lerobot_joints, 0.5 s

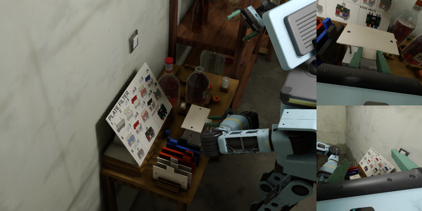R joints 59 59 -13 130 -79 47 -26, 393 -169 578, 47 88 -7, 81 -40 43, 110. L joints 76 12 -115 116 -4 -108 -65, 407 30 153, 92 7 -40, 7 -100 0, 35. Torso joints 510. Base. Camera 67 1290 1544, 31 -64 -71, -90 -44 0
{"right_j1.pos": 58.9, "right_j2.pos": 58.6, "right_j3.pos": -13.3, "right_j4.pos": 130.1, "right_j5.pos": -78.9, "right_j6.pos": 47.4, "right_j7.pos": -25.7, "right_grip.pos": 100, "left_j1.pos": 76.1, "left_j2.pos": 12.2, "left_j3.pos": -115.1, "left_j4.pos": 115.8, "left_j5.pos": -3.8, "left_j6.pos": -108.2, "left_j7.pos": -64.6, "left_grip.pos": 32, "t1.pos": 509.6, "forward.pos": 0.0, "left.pos": 0.0, "turn_left.pos": 0.0}

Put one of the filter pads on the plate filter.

{"right_j1.pos": 58.9, "right_j2.pos": 58.6, "right_j3.pos": -13.3, "right_j4.pos": 130.1, "right_j5.pos": -78.9, "right_j6.pos": 47.4, "right_j7.pos": -25.8, "right_grip.pos": 100, "left_j1.pos": 75.1, "left_j2.pos": 12.1, "left_j3.pos": -116.0, "left_j4.pos": 114.2, "left_j5.pos": -4.6, "left_j6.pos": -107.0, "left_j7.pos": -63.9, "left_grip.pos": 27, "t1.pos": 509.8, "forward.pos": 0.0, "left.pos": 0.0, "turn_left.pos": 0.0}
